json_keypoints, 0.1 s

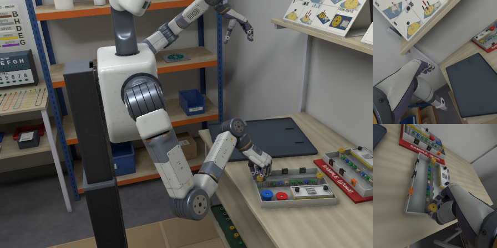R 468 -150 51, -1 -1 -100, 83 -56 -1, 10, tips 15 29 124, 16 62 125, 6 45 69, -10 42 62, -21 40 56. L 551 297 464, 0 0 -100, -100 0 0, 96, tips 15 12 123, 21 -106 124, 4 -106 125, -13 -107 122, -28 -104 102. Base. Camera -8 -1138 814, 19 88 -44, 97 -23 -6
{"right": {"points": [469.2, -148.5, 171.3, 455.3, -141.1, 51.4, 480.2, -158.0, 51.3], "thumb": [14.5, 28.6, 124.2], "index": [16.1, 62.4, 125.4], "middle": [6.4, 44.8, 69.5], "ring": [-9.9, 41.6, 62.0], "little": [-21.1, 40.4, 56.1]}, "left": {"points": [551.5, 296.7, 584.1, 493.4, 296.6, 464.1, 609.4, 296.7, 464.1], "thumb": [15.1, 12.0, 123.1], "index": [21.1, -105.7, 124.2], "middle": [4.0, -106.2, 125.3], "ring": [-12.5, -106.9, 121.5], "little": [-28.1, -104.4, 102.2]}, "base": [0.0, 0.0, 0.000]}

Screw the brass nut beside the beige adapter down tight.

{"right": {"points": [469.1, -148.3, 171.4, 453.5, -139.8, 51.5, 481.7, -158.9, 51.3], "thumb": [16.5, 24.6, 124.2], "index": [14.1, 67.5, 125.4], "middle": [6.4, 44.8, 68.6], "ring": [-9.9, 41.6, 61.7], "little": [-21.1, 40.5, 55.7]}, "left": {"points": [551.5, 296.9, 584.1, 493.4, 296.8, 464.1, 609.4, 296.8, 464.0]}}
